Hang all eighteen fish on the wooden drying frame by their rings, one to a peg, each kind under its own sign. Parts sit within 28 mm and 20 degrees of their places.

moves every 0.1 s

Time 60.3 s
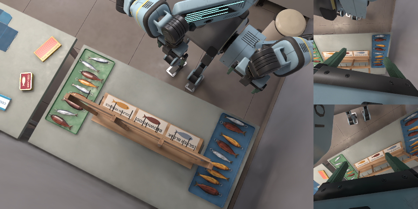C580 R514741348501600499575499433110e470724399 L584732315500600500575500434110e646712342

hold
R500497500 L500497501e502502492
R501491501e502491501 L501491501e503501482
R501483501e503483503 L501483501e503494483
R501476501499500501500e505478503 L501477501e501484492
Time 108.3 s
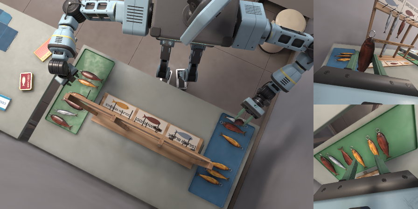C580 R383828345500600500564500577051e396777419 L605813283428500430430500572040e681762369

B492469541
B492472538
B493475534
B494479529
B495482524
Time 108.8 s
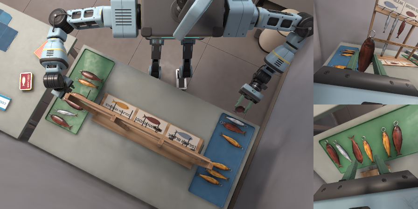C580 R378829327500600500551500586051e382777405 L607813301440500420420500560040e671762395

B496486519
B497491513
B499495507
hold
hold
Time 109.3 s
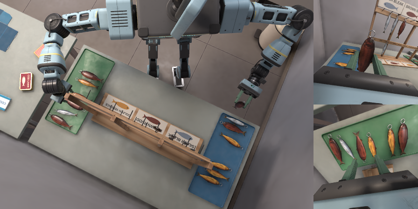C580 R378829322500600500548500588051e377778399 L607813306444500417417500556040e667762402

hold
hold
R497512497 L491501499
R495525493501500499500 L482502498
R493533490501499499500 L472503496
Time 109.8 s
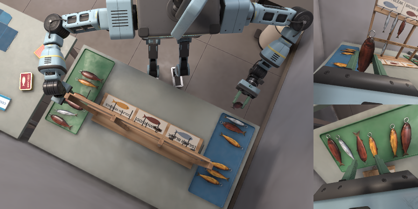C580 R377832321500600500548500588051e377776398 L605814306444500417417500556040e667764401

R492535490500498500500 L465504495500499500500
R493531493 L457505495
R496522495499499500500 L450505495
R499512497 L447506494501499500500
L447506493e483540477
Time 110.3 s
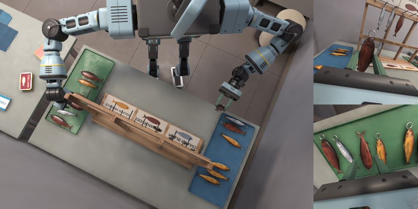C580 R374847317500600500546499589051e377774392 L582816303444500417417499556040e662781393

L447507493e479539474
L447506493500499500500e475539473
L447507494e471538472
L447506493e467535471
L447506493501499500500e464533471
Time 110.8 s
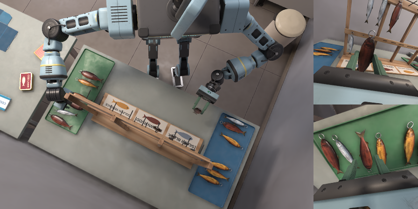C580 R374848317500600500546500589051e377774392 L549819299445499417417499555040e647803378

L447506494e460530472
L447506495500499499500e457527474
L447505495e454524476
L446506496e452522478
L446506496e451518481
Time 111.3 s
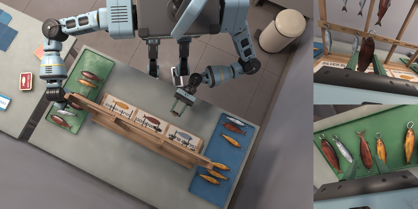C580 R374848317500600500546500589051e377774392 L519822296446499416416499554040e623817364

L447506495500500499500e450515483
L447506495e449512486
L449506495e450509489
L451505495e452505491
L461505496
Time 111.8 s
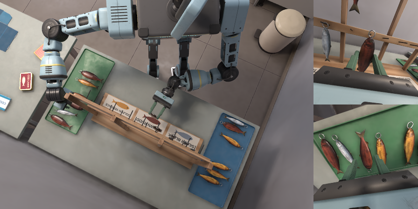C580 R374848317500600500546500589051e377774392 L490825294446500416416500554040e596823357

L472503497
L486501499
L496500500
hold
hold
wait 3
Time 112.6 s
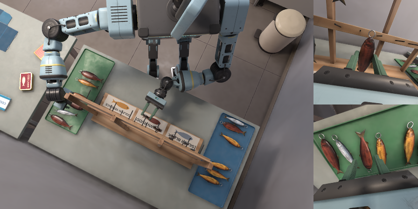C580 R374848317500600500546500589051e377774392 L482826293446500416416500554040e588824356

R501500500 L501500499
hold
L501500500
hold
hold
R508507495 L490499503
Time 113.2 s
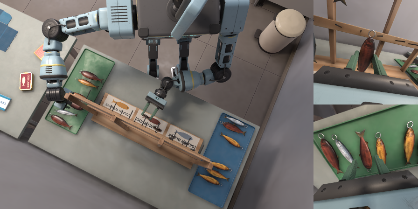C580 R374848317500600500546500589051e377774392 L483826293446500416416500554040e588824356

R515514492500501501500 L481499505
R512517493 L478499503
R506517497 L482500500
R502515499 L486500498
R501512500 L490501496
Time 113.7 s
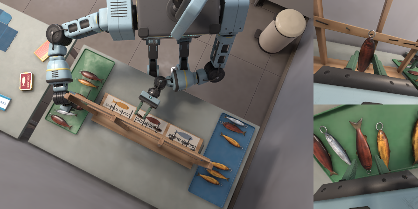C580 R379856315499600500547500589051e379782389 L473826294446500416416500554040e579824356

R500508500 L493501493
R500506500 L495501492
R500504500 L496501492
R500501500500500500487 L496502493
R499500500 L496502492
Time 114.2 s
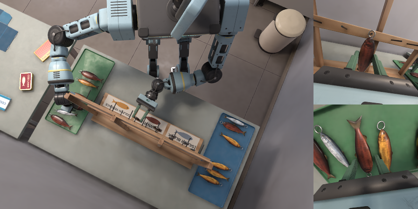C580 R379859315499600500547500588046e380784389 L470826290446500416416500554040e575822355

L496503491
R499500501 L496503492
R499498501 L497503494500500500509
R499490500499502501500 L499502496
R499481500498503503500
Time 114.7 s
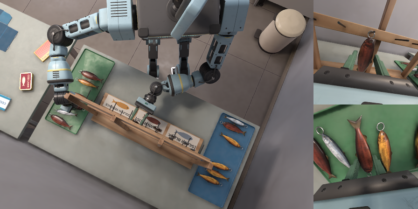C580 R378857315499600500548501588040e379782389 L468828286446500416416500554049e572821354

R501480504497505506500e490467504 L500501500
R505484508496507509500e492471507
R510487512495508510500e497492517 L502500503
R516489520493510512500e502513529 L507500511
R522492526492510513500 L517502514502498500500
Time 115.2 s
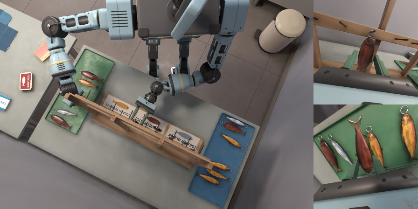C580 R383849320481598492557517580040e377775398 L470828288446500416416500554049e574822355

R528494527490510514500 L531503507507495502500e525506506
R532497525489509513500 L543507498512493505500e532504506
R535499521488508512500 L551510494514491506500e535504507
R536500517487507512500e506516500 L553510493515491505505
R536499513486507512500e509526495 L554509492516490505500
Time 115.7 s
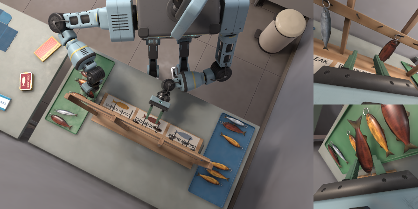C580 R401848333456587477561548563040e380784407 L493832287457515411410483540050e591825358

R536497508485506510500e516537496 L554509492516490505500
R536496503484504509500 L555511492515490505500
R536494499483503508500 L554510492515490505500
R536492496482502507500 L554510493516490504500
R535490493482501505500 L554510494516490504500
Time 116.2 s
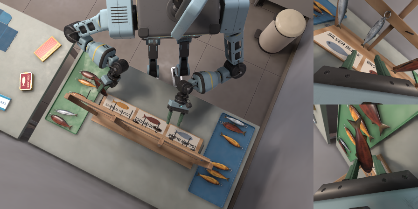C580 R420845334440567457555574539040e392806406 L523837283471539412407466515054e610823362

R534488489482499503500e530533502 L554510494515490504500
R532486487481499501500e534532510 L553510494515490504500
R531484486481499500500e535530515 L553509495516490504500
R529482485481498498500e536525516 L553509496516490503500
R527480484481498496500e530519511 L552508496516490503500
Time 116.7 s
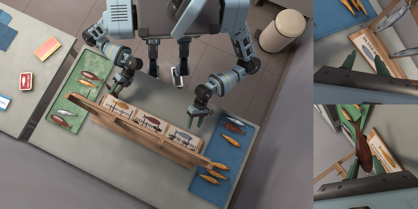C580 R438837327441548435554583512040e411823410 L553843280483562423410459486054e627815364

R526480483481498495500 L550507497516489503500
R525479482482497494500 L549506498516489503500
R524477482483497492500 L547506499516489503500
R523475483483498491500 L545505500515489502500
R522474482483499490500 L543504501515489502500
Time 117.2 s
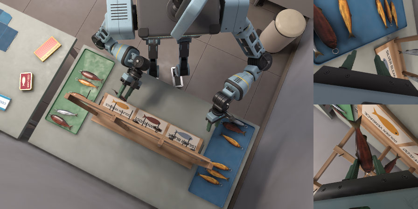C580 R451826319448532421563577489040e422830407 L577846278492580440417462459054e637806365

R520473482484499490500 L540502501515489503500
R519471482485498489500e515508482 L538501502516489502500
R519470483485498488500e516507480 L535500504516489502500
R518467483485499488500e521508479 L531499504515488502500
R518464483486500487500e525507476 L529499504514488502500
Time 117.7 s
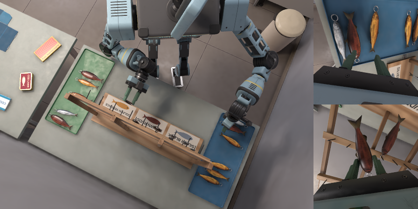C580 R463808308455515412579553469040e433835397 L600847279499595468432476431054e641800363

R518461483486500486500e528506473 L526500504514488502500
R517458483487500486500e532505470 L523500504514487501500
R516456484487500486500e535503467 L518501504514488501500
R516453485487501486500e538499464 L514500503512489501500
R514457487489501487500e537496466 L510502502510490501500
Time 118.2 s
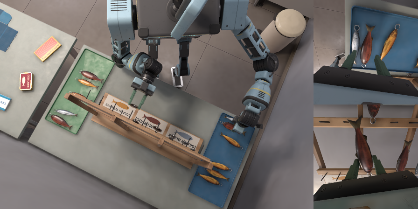C580 R472784299457504410589521459040e451837380 L611847281500600493450494413054e639797357

R511468491491500488500e529495476 L506502501507493501500
R508481494493500490500e518496487 L503502501504496500500
R504490497494501493500e510498494
R502496498496501495500e504499498
Re501500499
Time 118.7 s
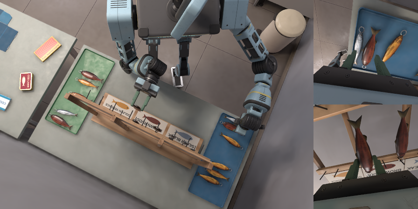C580 R476774296456500410590500456040e461835372 L613848282500600500457500410054e637797355

hold
hold
hold
R509498495 L493507496
R518496490 L486514492500501500500
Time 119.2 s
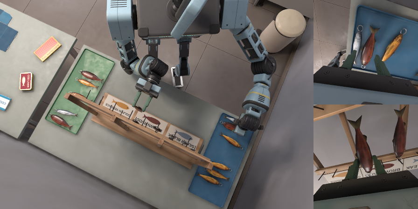C580 R479774294456500410590500456040e462834371 L611850281500600500456500410054e636797354

R520496487 L488517493
R518497487 L494516496
R516498488 L498514500
R514498488 L499511500
R509499488 L499506496
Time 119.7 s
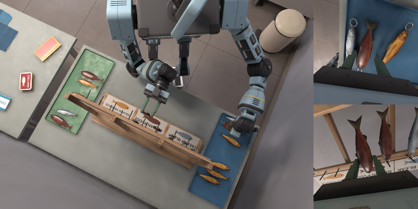C580 R488772287456500410590500456040e471831366 L608857279500600500456500410054e632800353

R504499489 L497501493
R500500490 L496499492
R498501492500499500500 L495500493
R497502492e493499495 L497501498
R496502492 L498500503
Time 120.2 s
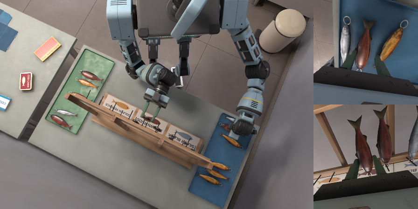C580 R487773282457500410590500457040e470830363 L606857276500600500456500410054e629800350

R496502492 L498501506
R496503492 L498502507
R496503492 L499504505
R497503493500500500509 L500505502
R498502496 L500504500
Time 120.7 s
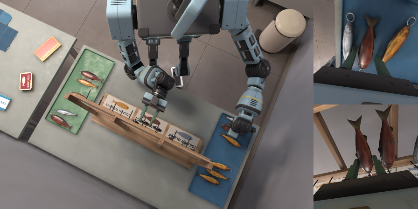C580 R485774278457500410590500457047e468830362 L606859279500600500456500410054e631801352

R499501498 L500502500500501500484
R500501500
R501501502 L501500500
R504500509
R507500515501500502500 L500498500500499501500
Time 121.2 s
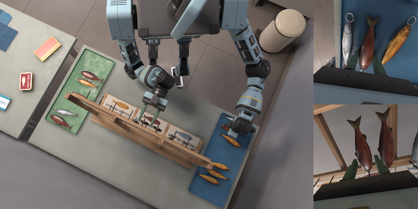C580 R486775279457500410590500457049e468830363 L606859278500600500455500411040e631801352

R506500512502500508500 L497488501499498501500
R502501506504499514500 L493476503499496501500
R498503504506498517500e484501498 L481468507498491502500
R497505504507498518487e482501499 L470465512496485503500
R497507505507499518500e483502501 L465465515495483504500
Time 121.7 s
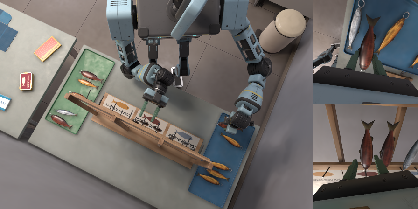C580 R486776284460497409587530461041e463832364 L596844283496600495472494404040e633801354

R496508507507499517500e483502504 L463466515495482505500
R494511509508499517500e482503506 L462468514494482505500
R492513510509500517500 L461468513493483505500e497500497
R490515511509501517500 L460471513493483505500e499495494
R489516512509501517500 L460471511492483506500e498491491
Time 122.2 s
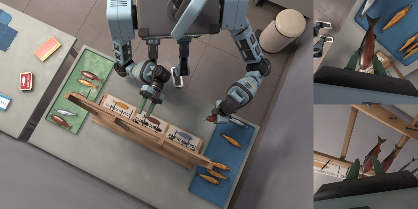C580 R482783289460499408572562468036e453833367 L575827291490597480505480402040e632802354

R487519513510501516500 L460475510491484506500e494495490
R486521514510501515500 L461477509491484506500e492495488
R484523516511502515500 L462481508491484507500e487500488
R482524517511503515500 L463484506490485507500
R480526519512503515500 L465489504489486507500
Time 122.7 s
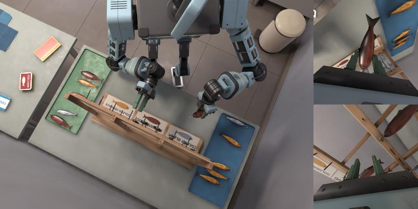C580 R475794297457505410551584480036e441834376 L556816295486591461533467412040e625801347

R477527520512503514500 L467492501488487508500
R475529521513504513500 L470496498487487508500
R473531521514505513500e474496522 L472500495487488508500
R471532523514505512500e478496530 L475503493487489509500
R468533524515506511500e483496539 L478505492486490510500
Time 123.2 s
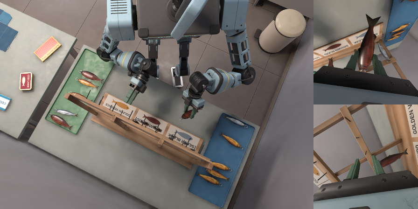C580 R459812310447517417525597503036e428833391 L538815293484575435561456434040e614809347

R466533525516506509500e483493538 L480508491486492510500e488520514
R464534525516506508500e485492540 L482509489486493511500e488522518
R461534524517506506500e483489537 L484510487486494512500
R458533523517506504500e477484528 L486510486486495512500
R457531522518506502500e472481520 L487509486486496513500
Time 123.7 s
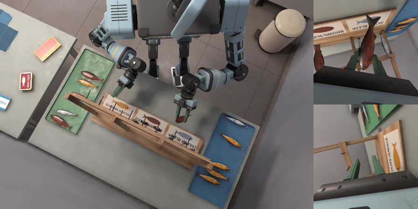C580 R440829322437532429516595528036e417827410 L530819287480554418576456452040e609819356

R456529520518505500500 L487510487487497515500
R455525517518504498500 L489508487488498515500
R454522513518504496500 L490507487488499515500
R453519508519503494500 L491506488489501516500
R454515504518501493500 L491506489490502517500
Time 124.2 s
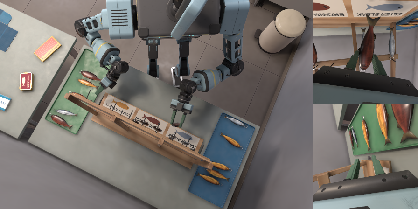C580 R412843330435559451524576560036e401813418 L523824280469525408589473463040e607826366

R454509498517500491500 L492504489491502518500
R453505492517499490500 L491503491492503518500
R454500484515498489500 L492501493493504516500e489508514
R456496478513497489500 L493501494495504514500e489507513
R458493473512497490500 L494500496497503512500e489507511
